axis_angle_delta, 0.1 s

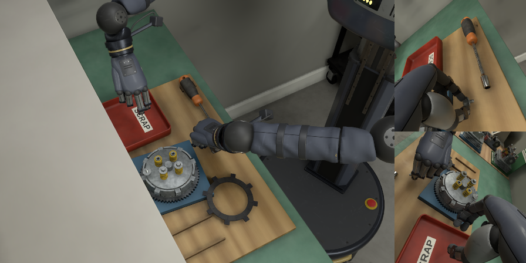R 488 -396 135, 0 0 -100, 50 87 0, 29, tips 15 25 125, 23 68 125, 6 69 126, -10 40 66, -22 39 59. L 433 -206 42, -2 -4 -100, 21 98 -5, 1, tips 15 -36 124, 16 -60 125, 7 -43 69, -9 -41 61, -21 -40 55. Base. Camera 999 203 1117, -44 -36 -82, -63 78 0

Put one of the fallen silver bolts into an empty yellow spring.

right gripper: 2.9; thumb: 0.0 0.0 0.0; index: 0.0 -0.1 0.1; middle: 0.0 0.0 0.0; ring: 0.0 0.0 0.0; little: 0.0 0.0 0.0
left position: -0.1 0.1 1.5; gripper: 0.0; thumb: 0.0 -0.1 0.0; index: 0.0 0.1 0.0; middle: 0.0 0.0 0.0; ring: 0.0 0.0 0.0; little: 0.0 0.0 0.0
base: 0.0 0.0 0.0
